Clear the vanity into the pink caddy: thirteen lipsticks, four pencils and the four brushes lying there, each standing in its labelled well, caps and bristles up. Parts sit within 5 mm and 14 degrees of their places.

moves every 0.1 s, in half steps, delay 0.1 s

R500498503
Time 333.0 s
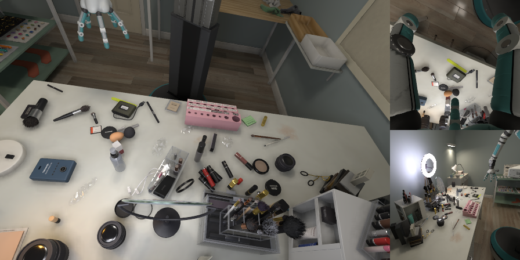C553 R423602438500600500584500446158t500410647i585472647m553573647r447573647l415472647e461454479

R516500495501496498500t500504500i496501500m498497500r502497500l504501500
R542500484502490497500t500507500i493502500m496494500r504494500l507502500
R569502475505484496500t500510500i491503500m494492500r506492500l509503500
R594502468506478495500t500510500i491503500m494492500r506492500l509503500
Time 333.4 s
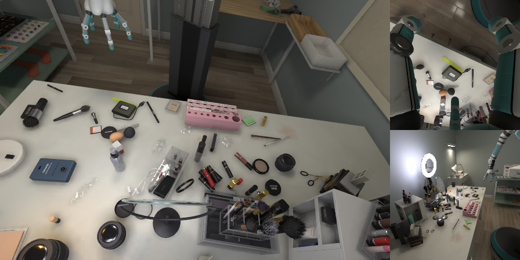C553 R429602436501600502587500451152t500416647i580474647m549568647r451568647l420474647e463454478

R606502469506474495500t500508500i490503500m494492500r506492500l510503500
R608502476506474495500t500506500i490503500m494492500r506492500l510503500
R591500486506480495500t500505500i490504500m494491500r506491500l510504500
R565500494505484496500t500506500i496501500m498497500r502497500l504501500
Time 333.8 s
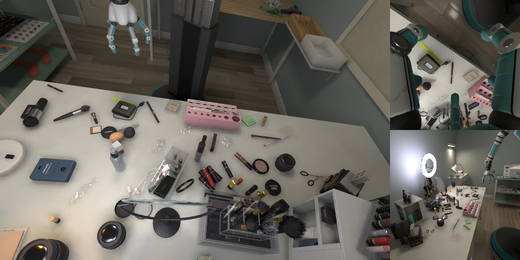C553 R452603430504600508595499468128t500426647i568478647m542558647r458558647l432478647e473453472

R537500498502490497500t500507500i496501500m498497500r502497500l504501500
Rt500499500i499501500l502501500
R500498503t500505500i485505499m490487499r510487499l515505499
Rt500499500i499500500m500500499r500500499l500501500
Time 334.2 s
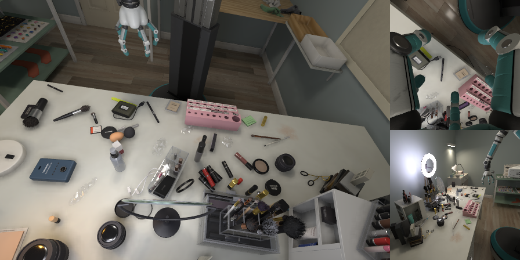C553 R459603429504599510596498474114t500431647i560480647m537551647r463551647l440480647e477453470

Rt500503500i501500500m501501500r499501500l498500500
Rt500502500l495498500
hold
R499498504
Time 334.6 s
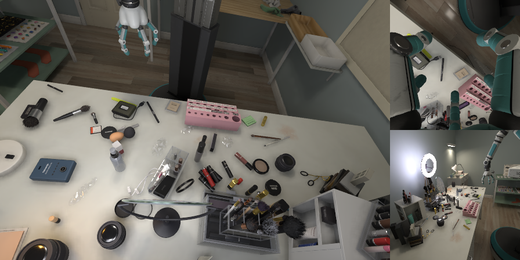C553 R459603429505599510596498473114t500434647i561480647m538552647r462552647l439480647e477453470

hold
hold
hold
B503499504
B510496514
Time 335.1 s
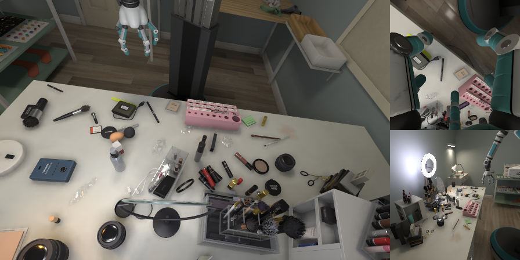C553 R459603429505599510596498473113t500435647i561480647m538552647r462552647l439480647e477453470

B519492528
B528489542
B536487553
B542485561
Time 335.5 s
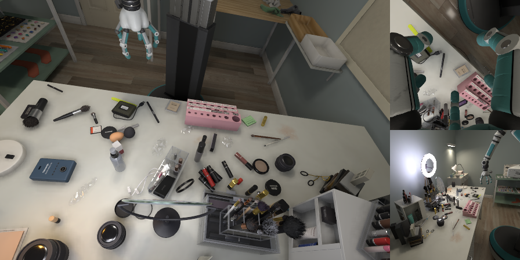C553 R461603421504599510598498481113t500435647i561480647m538552647r462552647l439480647e476453463

R498498499 B545484567
B547484570
B547484570
B544485566
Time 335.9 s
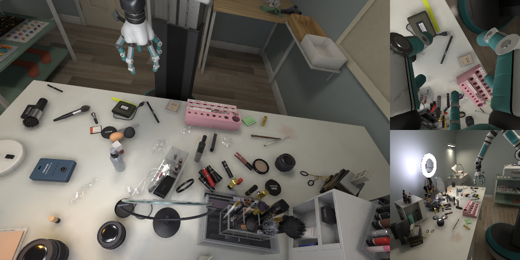C553 R468603400502599511600498501113t500435647i561480647m538552647r462552647l439480647e475453445

B540486560
B534488550
R499498504500500500500 B526490539
B516493526
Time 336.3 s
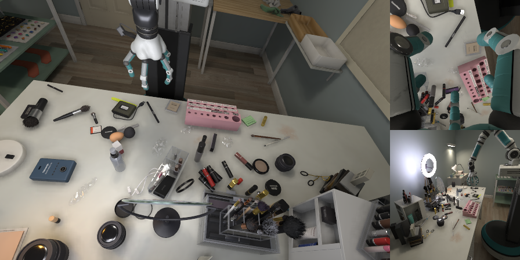C553 R479603382500599511598498520113t500435647i561480647m538552647r462552647l439480647e477453428

B507497512
hold
hold
hold
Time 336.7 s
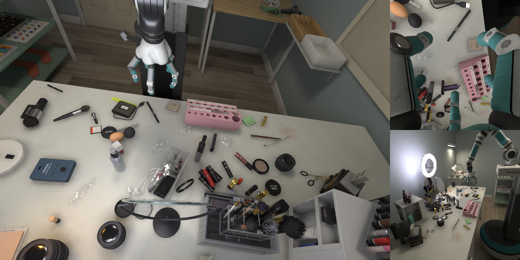C553 R483603379499599511597498525113t500435647i561480647m538552647r462552647l439480647e478453424

hold
hold
hold
hold
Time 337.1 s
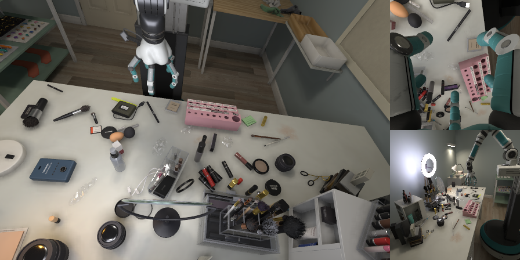C553 R483603378499599511597498525113t500435647i561480647m538552647r462552647l439480647e478453424

hold
R499504502
R499516502e500518500
R499530502e499534502
R498542503e500544500
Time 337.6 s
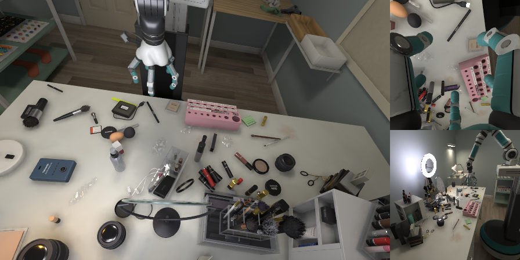C553 R483605378499599511597498525113t500435647i561480647m538552647r462552647l439480647e478455423

R498550503e500548493
R497546500e499546494
R497540500e500542497
R498538503e500540500
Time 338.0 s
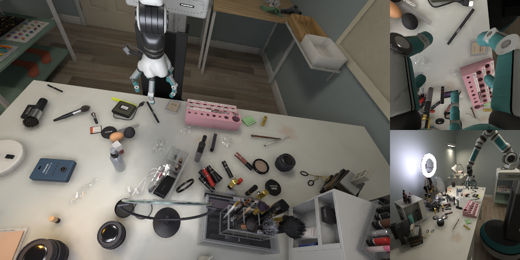C553 R483615378499599511597498525113t500435647i561480647m538552647r462552647l439480647e478465422

R498538503e500540500
R499538502e500540500
R499536502e500540500
R499538502e500540500
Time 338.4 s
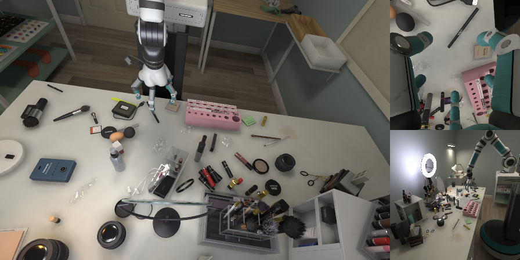C553 R483624378499599511597498525113t500435647i561480647m538552647r462552647l439480647e478474422

R499536502e499540502
R499528502e500534507
R498514503e498520509
R498502503
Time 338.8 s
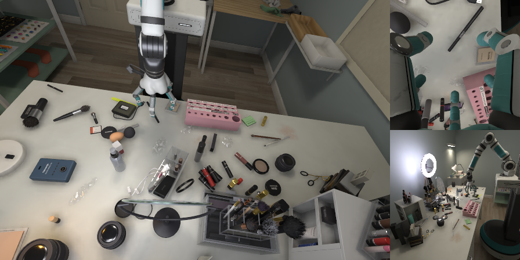C553 R483632378499599511597498525113t500435647i561480647m538552647r462552647l439480647e478482423

hold
hold
hold
R503500502
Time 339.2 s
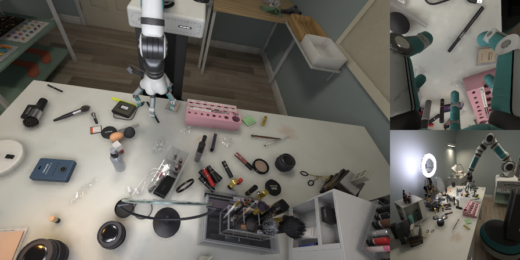C553 R483633379499599511597498525113t500435647i561480647m538552647r462552647l439480647e478483424

R521500508500496500500
R545500514502490501500
R569500522502486501500
R588502529500482500500
